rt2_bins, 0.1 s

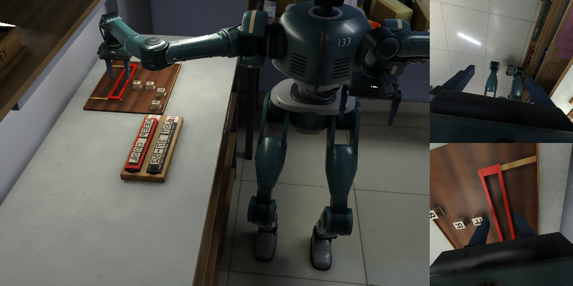R -2 -714 883, 0 0 -100, 6 -100 0, 53. L 398 121 1069, 0 0 -100, 0 -100 0, 110. Base. Camera 1467 -58 1790, -77 -16 -62, -19 98 -1

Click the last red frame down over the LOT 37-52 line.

0 126 129 122 128 128 128 133 128 128 128 128 128 128 0 128 128 128
